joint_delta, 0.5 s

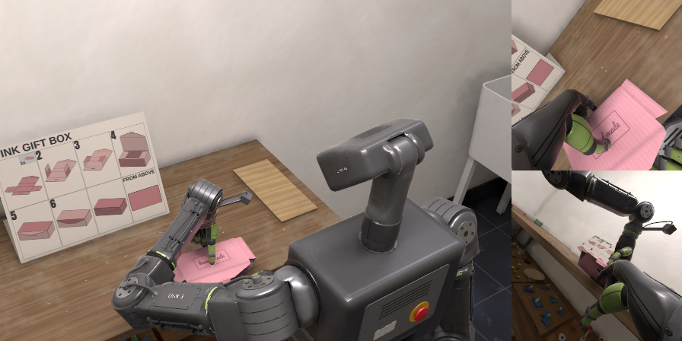R joints -18 10 -38 112 -20 -8 17, 354 61 -11, 59 44 -68, 55 39 74, 52, tips 15 -2 124, 15 86 126, 6 44 74, -10 40 66, -22 39 60. L joints 57 27 -62 98 49 -92 44, 479 85 56, -31 8 -95, -91 24 32, 39, tips 15 -10 125, 15 -83 126, 6 -44 71, -10 -41 63, -21 -40 57. Torso joints 451. Base. Camera -503 637 1166, 66 -46 -60, -54 -84 5

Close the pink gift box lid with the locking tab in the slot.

R515502447591513375481485t500510500i500494499m500500501r500500501l500500500 L496502498502496505500497t500497500i500501500m500500500r500500499l500501500 B500500500
